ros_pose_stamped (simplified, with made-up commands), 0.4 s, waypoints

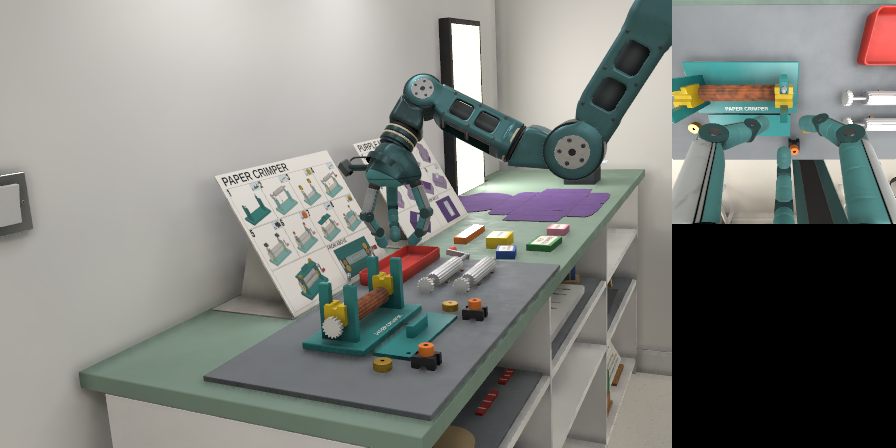R 526 -113 1012, 0 0 -100, -84 -55 0, 41, tips 0 -28 152, 25 14 153, -25 14 152. Base. Camera 560 1089 1277, 6 -98 -19, -100 -4 -7
pose: {position: {x: 0.5257, y: -0.1127, z: 1.0120}, orientation: {x: -0.880, y: 0.475, z: -0.001, w: 0.000}}
gripper: {position: 0.0407}
thumb: {thumb_x: 0.0000, thumb_y: -0.0285, thumb_z: 0.1523}
index: {index_x: 0.0250, index_y: 0.0144, index_z: 0.1527}
middle: {middle_x: -0.0247, middle_y: 0.0143, middle_z: 0.1522}
base: {forward: 0.0000, left: 0.0000, turn_left: 0.000}

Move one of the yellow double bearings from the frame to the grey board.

pose: {position: {x: 0.5251, y: -0.1125, z: 0.9430}, orientation: {x: -0.880, y: 0.475, z: -0.001, w: 0.000}}
gripper: {position: 0.0416}
thumb: {thumb_x: 0.0000, thumb_y: -0.0287, thumb_z: 0.1524}
index: {index_x: 0.0252, index_y: 0.0148, index_z: 0.1528}
middle: {middle_x: -0.0253, middle_y: 0.0149, middle_z: 0.1529}
